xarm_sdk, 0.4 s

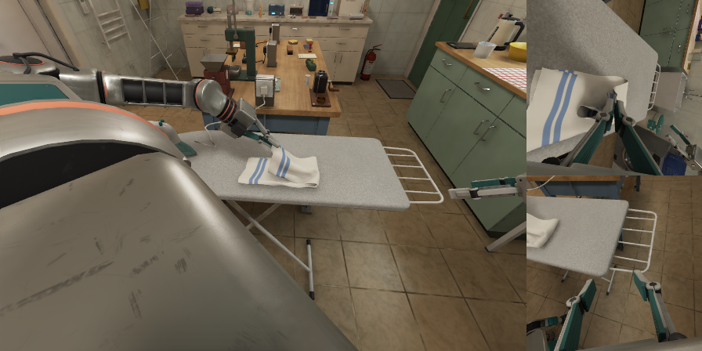R 740 26 1009, 22 61 -77, 94 -34 -1, 72. L 514 513 985, 63 -38 -68, 46 -52 72, 3. Camera 93 63 1430, 46 55 -69, 77 -64 0
right.set_servo_cartesian([740.4, 25.8, 1009.1, -179.6, -40.0, 69.8])
right.set_gripper_position(427)
left.set_servo_cartesian([514.4, 512.8, 985.4, 133.3, -8.4, 50.6])
left.set_gripper_position(19)

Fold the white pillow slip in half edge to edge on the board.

right.set_servo_cartesian([740.5, 25.6, 1009.1, -179.6, -40.0, 69.8])
left.set_servo_cartesian([490.4, 537.0, 952.1, 137.4, -9.2, 50.3])
left.set_gripper_position(30)
